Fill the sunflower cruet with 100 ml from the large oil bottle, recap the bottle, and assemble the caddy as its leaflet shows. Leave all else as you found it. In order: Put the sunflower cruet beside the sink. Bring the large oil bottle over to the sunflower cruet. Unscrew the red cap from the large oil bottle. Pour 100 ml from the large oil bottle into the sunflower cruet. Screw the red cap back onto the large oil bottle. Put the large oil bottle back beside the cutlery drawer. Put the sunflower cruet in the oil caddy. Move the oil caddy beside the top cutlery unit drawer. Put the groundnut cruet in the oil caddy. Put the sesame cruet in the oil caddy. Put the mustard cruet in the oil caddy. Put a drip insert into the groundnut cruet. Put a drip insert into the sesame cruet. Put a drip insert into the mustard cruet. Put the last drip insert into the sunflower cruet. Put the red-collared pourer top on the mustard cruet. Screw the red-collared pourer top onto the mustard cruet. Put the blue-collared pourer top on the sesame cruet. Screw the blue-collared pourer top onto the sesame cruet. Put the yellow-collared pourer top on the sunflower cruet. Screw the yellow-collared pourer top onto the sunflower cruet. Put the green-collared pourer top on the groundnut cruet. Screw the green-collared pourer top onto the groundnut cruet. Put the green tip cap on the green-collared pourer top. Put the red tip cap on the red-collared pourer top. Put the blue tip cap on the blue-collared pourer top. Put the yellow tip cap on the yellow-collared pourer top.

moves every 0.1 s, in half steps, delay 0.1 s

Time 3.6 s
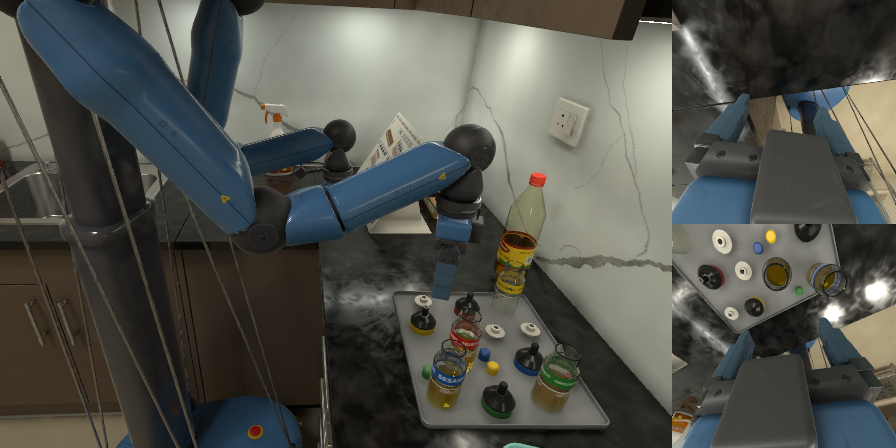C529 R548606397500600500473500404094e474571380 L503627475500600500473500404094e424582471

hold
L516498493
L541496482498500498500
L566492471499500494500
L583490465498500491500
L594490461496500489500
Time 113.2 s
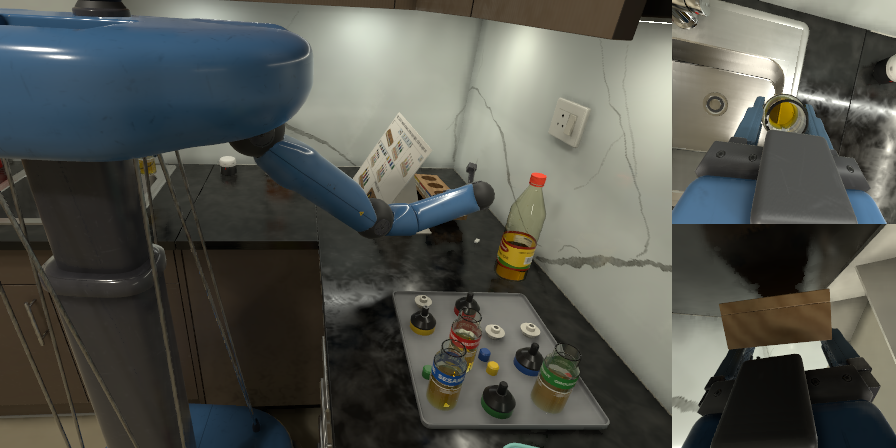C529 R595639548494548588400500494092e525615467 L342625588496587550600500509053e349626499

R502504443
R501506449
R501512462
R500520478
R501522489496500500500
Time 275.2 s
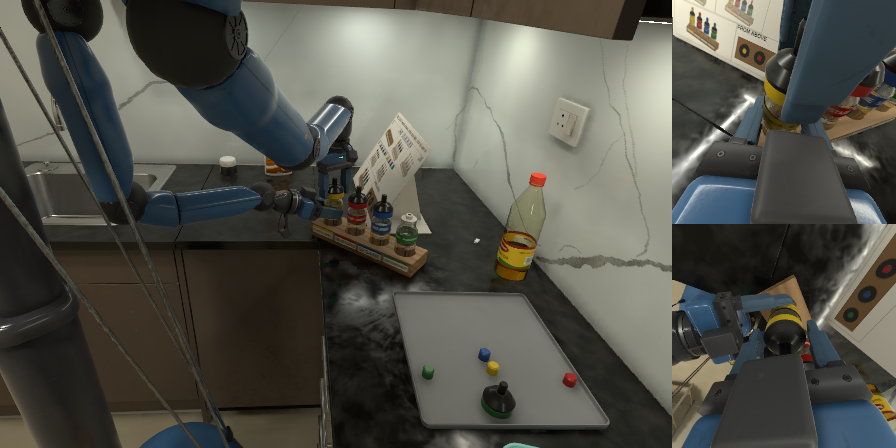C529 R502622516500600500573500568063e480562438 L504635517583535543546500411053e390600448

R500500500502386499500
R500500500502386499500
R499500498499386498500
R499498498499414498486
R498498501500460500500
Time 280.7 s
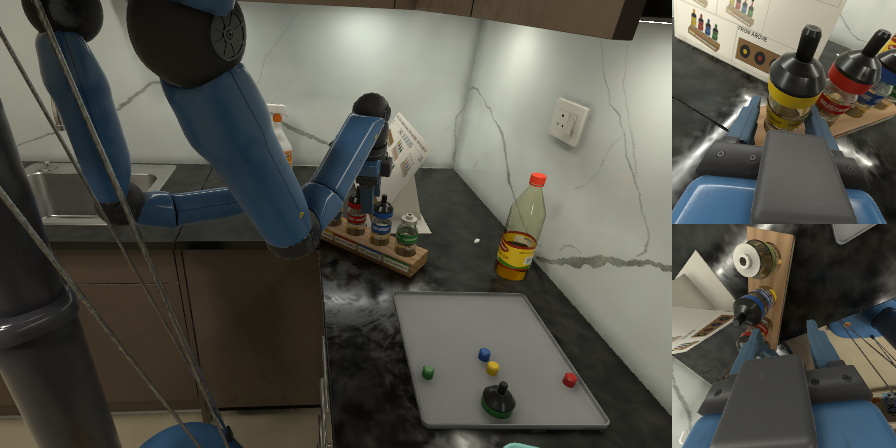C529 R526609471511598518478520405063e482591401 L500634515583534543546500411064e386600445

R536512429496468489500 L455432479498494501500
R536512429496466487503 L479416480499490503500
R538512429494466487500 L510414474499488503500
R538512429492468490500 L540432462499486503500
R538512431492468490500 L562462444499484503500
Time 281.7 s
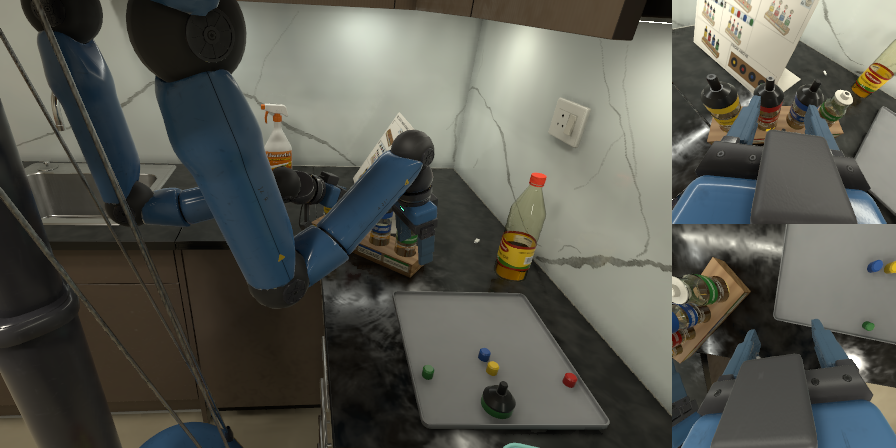C529 R546616433518597515540507409075e479597382 L517612489569539562567500426064e395600446

R536512429486468496500 L571504428498484501500
R535514428487466498503 L569510429497486503500
R535514426487466498500 L566520432497488503500
R536512423485468501500 L554532445498490501500
R536512423486468502500 L533542464500492500500
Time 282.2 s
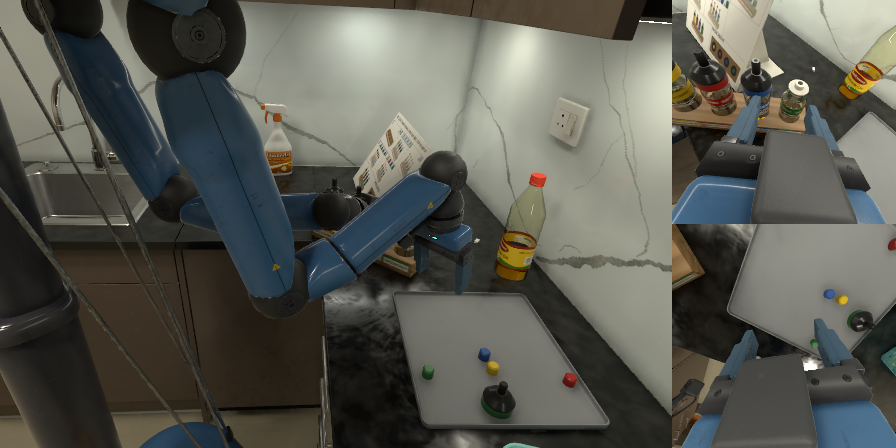C529 R557620410516598508570494428082e481597377 L537617468558540571577500437064e424592439

R536512423489466504500 L517546482500494500500
R537512421489466504500 L506540494498498501500
R538512416489468506503 L499528498
R539514414490468508500 L498514501
R541518413492468507500
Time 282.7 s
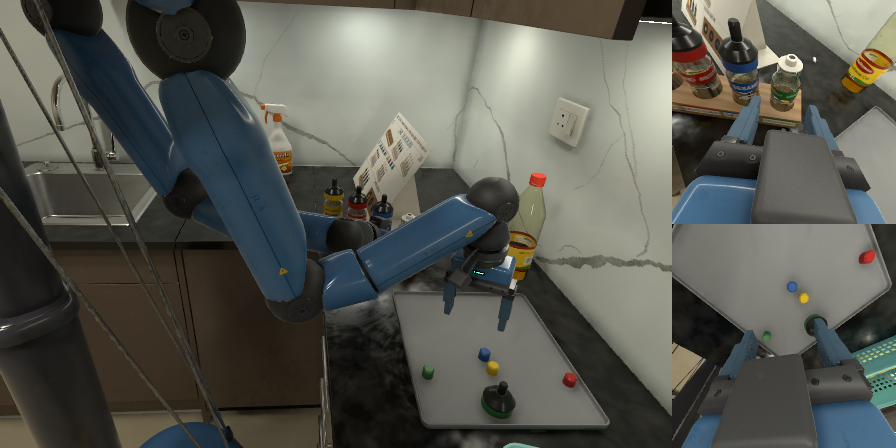C529 R568624387509600503589493455082e489595372 L539626466556541572579500439064e429589437

R540524416494472508500
R532530431494476508503
R522536453496482508500
R512536473497488505500
R503530489499492503500
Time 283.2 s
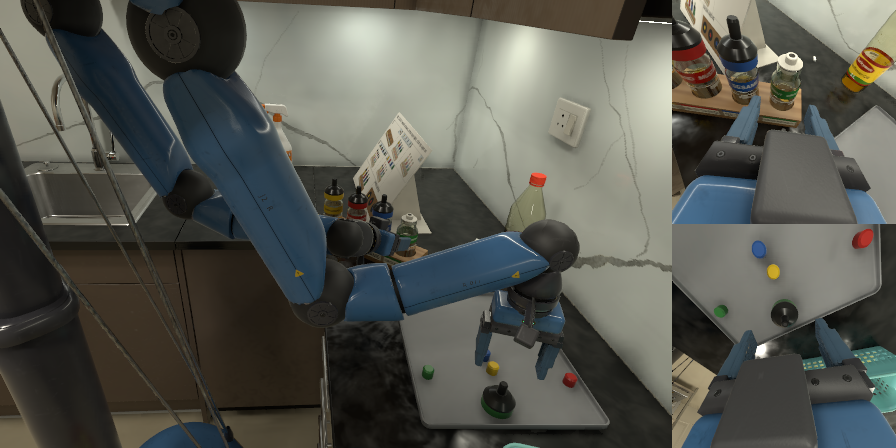C529 R575632371501600501597499474085e496593368 L539627466556541572579500439064e428589437

R499520498
R500512500
R500508500500500500500
hold
R500502500
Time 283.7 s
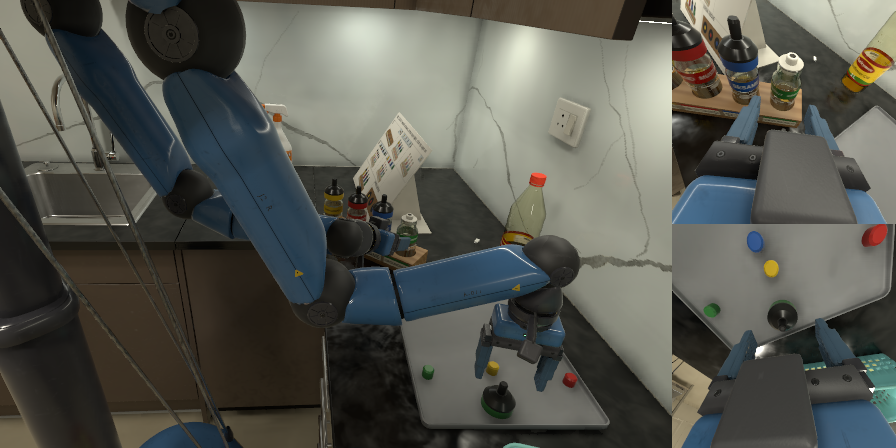C529 R575637370500600500597500476085e497593368 L539627466556541572579500439064e428589437

hold
hold
hold
R498520501
R496540501
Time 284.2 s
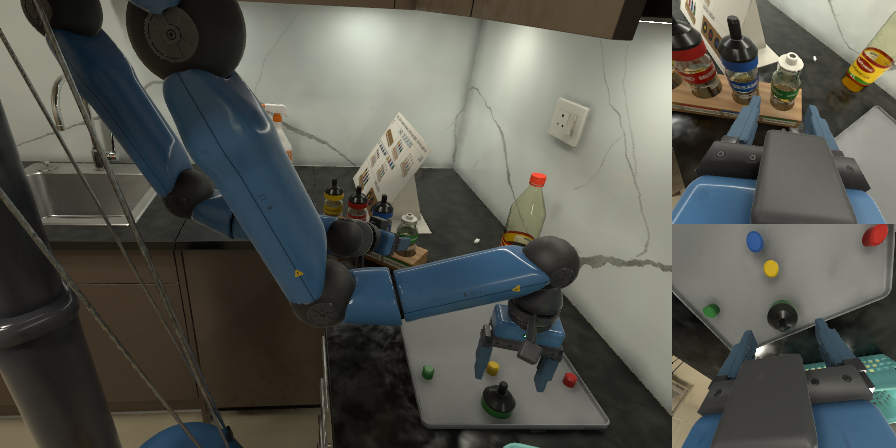C529 R576637370500600500597500476085e497593368 L539627466556541572579500439064e428589437

R496546501
R498544501
R500536500500500500500
R500530500
R500524500
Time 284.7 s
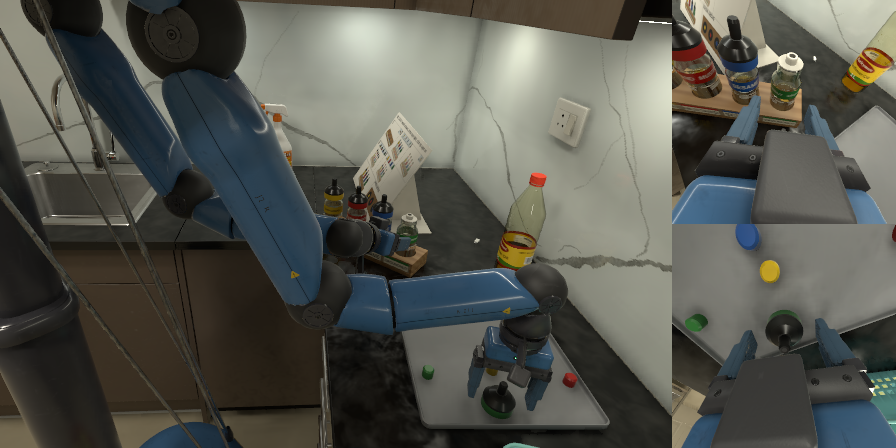C529 R575649370500600500597500476085e495593368 L539627466556541572579500439064e428589437

R497518499
R499508498
R500502500
hold
R500498500500500500463
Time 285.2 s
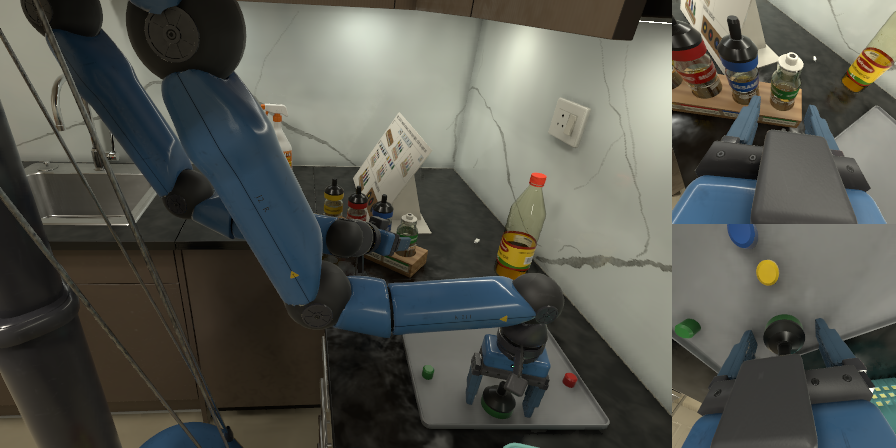C529 R575653370500600500597500476085e495593368 L539627466556541572579500439064e428589437

hold
hold
hold
hold
hold
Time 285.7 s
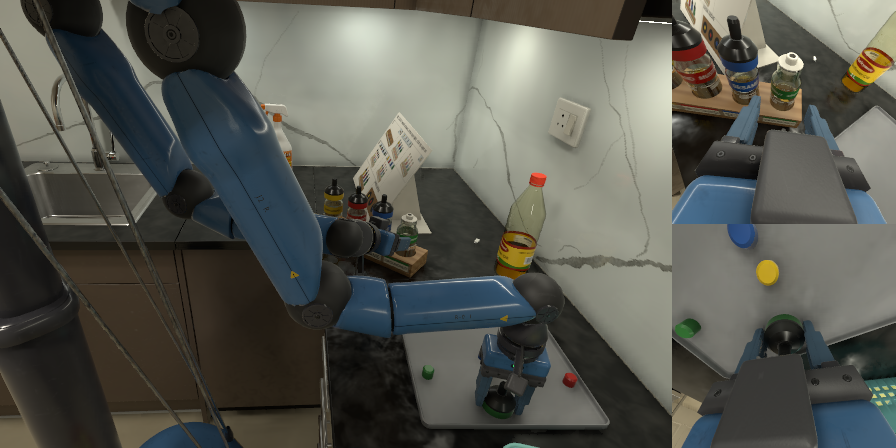C529 R575652370500600500597500476054e495593368 L539627466556541572579500439064e428589437

hold
R498500501500500500494
hold
hold
R500500500
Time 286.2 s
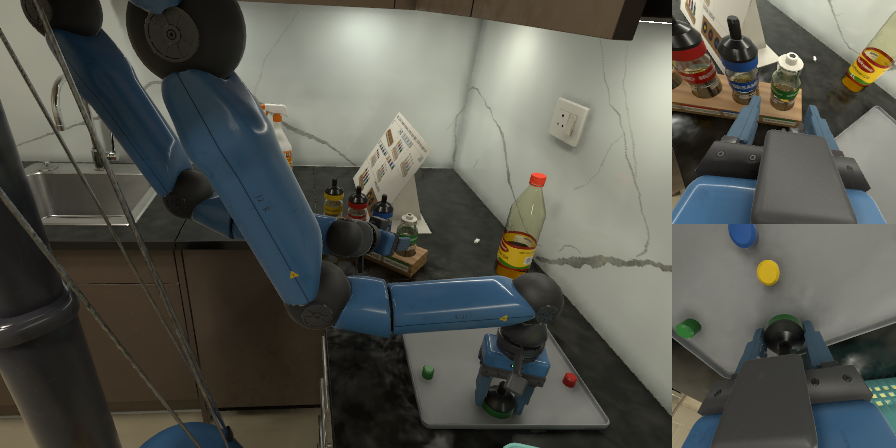C529 R575653370500600500597500476053e495594368 L539627466556541572579500439064e428589437

hold
hold
hold
hold
R497474511500494500500 L478494516
